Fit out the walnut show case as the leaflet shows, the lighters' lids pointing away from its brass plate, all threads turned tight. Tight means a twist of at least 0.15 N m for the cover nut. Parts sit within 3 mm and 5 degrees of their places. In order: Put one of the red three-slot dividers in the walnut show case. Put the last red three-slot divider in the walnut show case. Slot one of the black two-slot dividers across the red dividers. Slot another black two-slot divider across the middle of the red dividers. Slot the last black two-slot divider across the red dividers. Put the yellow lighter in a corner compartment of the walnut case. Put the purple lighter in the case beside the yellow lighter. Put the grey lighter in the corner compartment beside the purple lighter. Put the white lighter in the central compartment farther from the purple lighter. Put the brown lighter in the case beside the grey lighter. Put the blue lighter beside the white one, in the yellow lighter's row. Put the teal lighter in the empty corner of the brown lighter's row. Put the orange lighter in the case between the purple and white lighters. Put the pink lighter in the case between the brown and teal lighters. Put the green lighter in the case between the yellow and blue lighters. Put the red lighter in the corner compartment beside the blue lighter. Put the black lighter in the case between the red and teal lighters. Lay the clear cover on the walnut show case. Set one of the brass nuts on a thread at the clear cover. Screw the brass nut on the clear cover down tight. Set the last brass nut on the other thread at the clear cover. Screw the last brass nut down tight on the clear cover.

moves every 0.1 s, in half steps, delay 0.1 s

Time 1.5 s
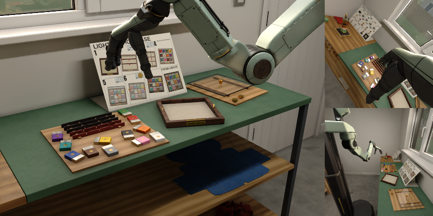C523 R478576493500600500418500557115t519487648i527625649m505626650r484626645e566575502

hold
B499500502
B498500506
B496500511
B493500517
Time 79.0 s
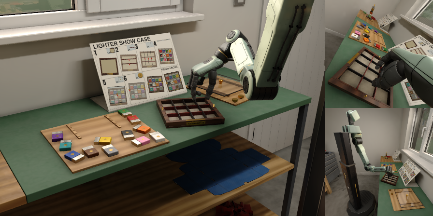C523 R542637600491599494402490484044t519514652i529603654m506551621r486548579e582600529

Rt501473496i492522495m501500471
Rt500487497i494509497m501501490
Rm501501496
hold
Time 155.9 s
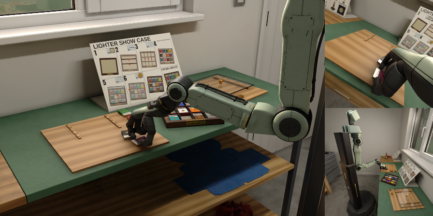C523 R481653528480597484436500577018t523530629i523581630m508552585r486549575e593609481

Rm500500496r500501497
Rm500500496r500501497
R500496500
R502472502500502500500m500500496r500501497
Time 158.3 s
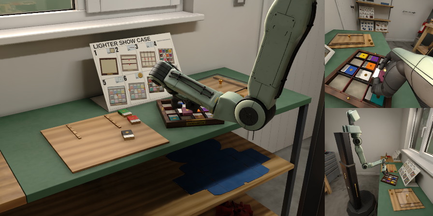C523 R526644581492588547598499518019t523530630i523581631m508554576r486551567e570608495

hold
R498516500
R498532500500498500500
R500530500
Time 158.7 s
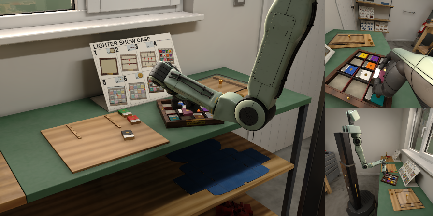C523 R526647581492588547598499519019t521530630i523581631m508554576r486551567e570608495

R502522500
R500516500
R500512498t502514494i503486494
Rt501505498i501495498
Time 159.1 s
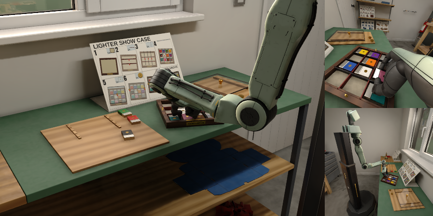C523 R526651581492588547598499519019t521530630i523581631m508554576r486551567e571608495

R500502500t500499500i499500500
Ri499501500
Rt499498500
Ri500502500
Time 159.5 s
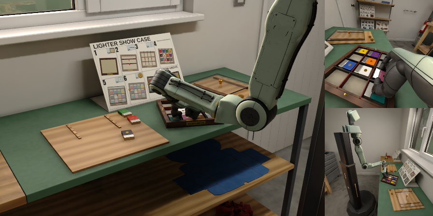C523 R526651581491588547598499519019t521529629i523581631m508554576r486551567e571608495

Rt500496500i500504500
Rt500495501
R500496500
R498474500
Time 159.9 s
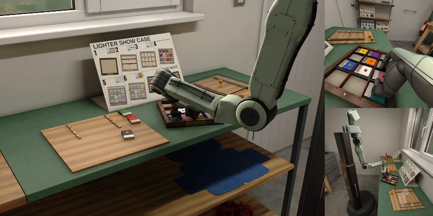C523 R526651581491588547598499519025t521525629i523585631m508554576r486551567e571608495

R488450501500498498500i500501500m500499503r500499503
R452444505496490498500t501502499m500498508r500499506
R415452510490484497500m500498509r500499506
R393468514487480495500m500499508r500499507
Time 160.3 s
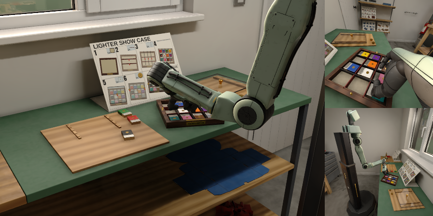C523 R519641582490589545597499524025t521525630i523586631m508552581r486550571e563606499

R383484515488478497500i500500499m500500506r500499506
R381492514488476497500r500499505
R381496514487476495500r500499503
R381504514485476496500
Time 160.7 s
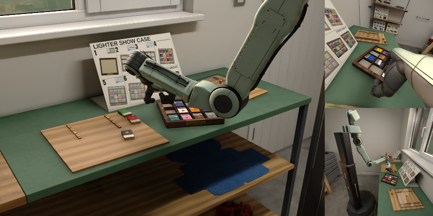C523 R493638585487593534592499540024t522526629i523586630m508552589r486549578e545599508

R383512514488476497500m500500501
R399520512490480497500
R423526509492484497500
R456532505
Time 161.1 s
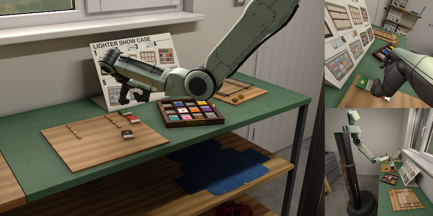C523 R469641587486596524584499554024t522526629i523586630m508552590r487548579e528587514

R486532502498496502500
R500520500
R504508500
hold
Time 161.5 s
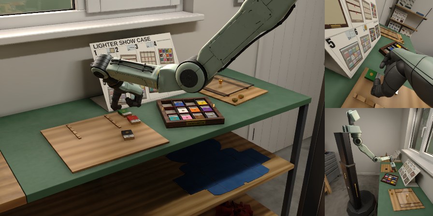C523 R465647587486597522583500556024t522526629i523586630m508552590r487548579e527586515

hold
R500514502
R502528502
R502528500
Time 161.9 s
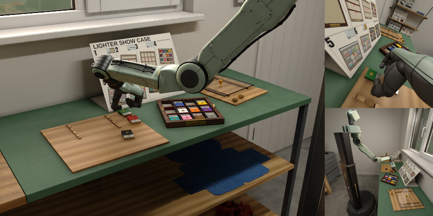C523 R466650588485597522583500556024t522526629i523586630m508552590r487548579e527586515

R500520500
R500512500
R500506500
R500504500
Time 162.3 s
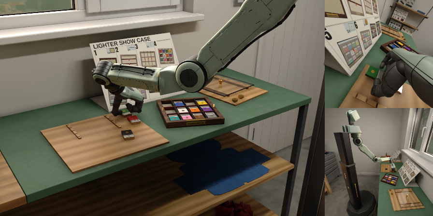C523 R466653588485597522583500556024t522526629i523586630m508552590r487548579e526586515

hold
hold
Rt501502499i500499500
Rt500505500i500495501
Rt500505500
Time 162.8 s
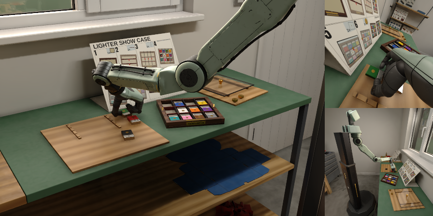C523 R466653588485597522583500556021t522528629i523585630m508552590r487548579e526586515

Ri500495500
Rt500502500i501494500
Rt501501499i501496498m500500499
Rt501508496i502490495m500500497r500501497
Rt502515494i503485492m500500496r500500496
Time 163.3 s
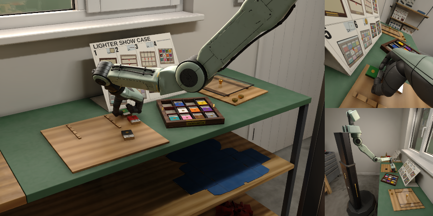C523 R466653588485597522583500556018t522529629i523580631m508552589r487548579e526586515

Rt501517493i503484492m500500496
Rt501518493i503482492m500500496r500500497
Rm500500496r500500497
Rm500500496r500500497
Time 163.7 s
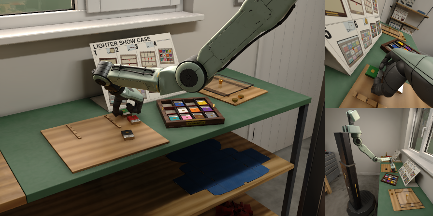C523 R466653588485597522583500556018t523530629i524581631m508552584r487549575e526586515

Rm500500496r500501497
R500496500t501519492m500500496r500501497
R502472500500498500500
R504446502500494500500m500501497r500501497
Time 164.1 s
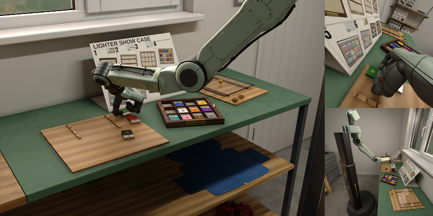C523 R466651588485597521582500557018t523530629i523581631m508552578r486550570e527587515

R515442508498484498500
R528450513498470498500
R534458516498462498500m500501499r500502499
R540470519498452496500
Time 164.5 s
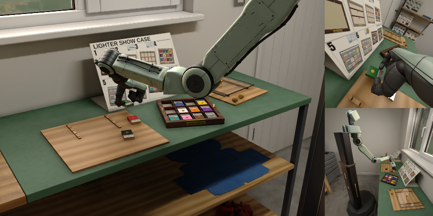C523 R471639590482597516569501572018t523530629i523581631m508553576r486551568e537593513

R549480525497444494500
R555488526499440494500
R553490526500438496500
R551494524500440496500
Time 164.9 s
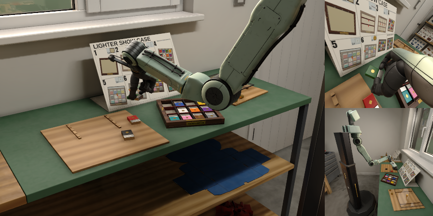C523 R480636594481598507537500593018t523530629i523581631m508554576r486552568e553601510

R549496525500442496500
R549498525500442496500
R547498523502444496500
R547498523502446496500
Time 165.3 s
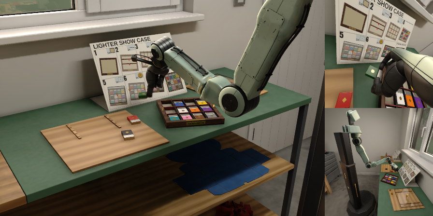C523 R491635599484599498492500600018t523530629i523581631m508554576r486552568e564604509

R545498521502446496500
R545498521502446496500
R547500521502446496500
R547502523504444496500
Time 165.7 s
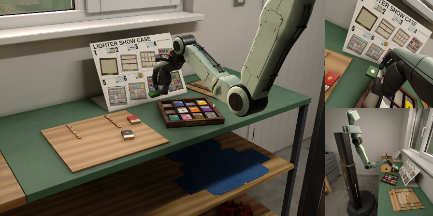C523 R501635604489599494453500588018t523530629i523581631m508554576r486552568e569604513

R547502523504442496500
R549502523504442496500
R551502524504440496500
R551504524504438498500
